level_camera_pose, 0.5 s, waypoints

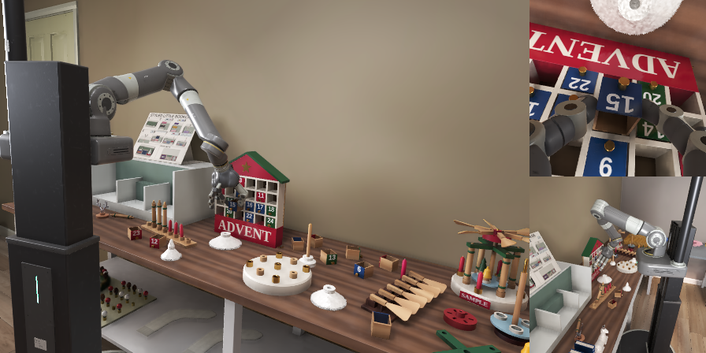R -112 345 1384, 25 87 43, -92 7 39, 37, tips 0 -31 176, 30 95 176, 0 29 178, -30 95 176. Base. Camera 517, 1 16 99, 100 -5 0
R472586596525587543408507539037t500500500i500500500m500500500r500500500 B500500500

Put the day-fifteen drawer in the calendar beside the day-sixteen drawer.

R474586599526587543408508539022t500531487m500453477 B501500500
